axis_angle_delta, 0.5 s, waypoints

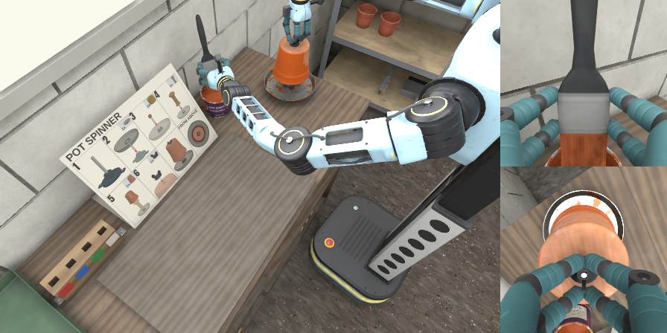R 591 -60 234, -1 0 -100, -91 41 1, 0, tips 18 -6 131, 19 8 131, -19 7 130, -19 -7 130. L 758 188 179, 90 -37 -25, -38 -92 0, 44, tips 19 30 131, 19 -30 131, -19 -30 130, -19 30 131. Base. Camera 83 757 935, 35 -40 -85, -76 -65 -1

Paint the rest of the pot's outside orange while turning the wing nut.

right position: -0.1 0.1 0.1; rotation: 0.46 -0.12 -0.88 0.4; thumb: 0.0 2.1 -1.3; index: 0.0 -3.5 -2.5; middle: 0.0 -3.0 -2.1; ring: 0.0 3.2 -2.2
left position: -1.4 0.5 -5.7; rotation: -0.89 0.46 -0.01 0.3; gripper: 3.0; thumb: 0.0 -2.3 -0.7; index: 0.0 3.7 -1.7; middle: 0.0 3.6 -1.4; ring: 0.0 -3.7 -1.6
base: 0.0 0.0 0.0
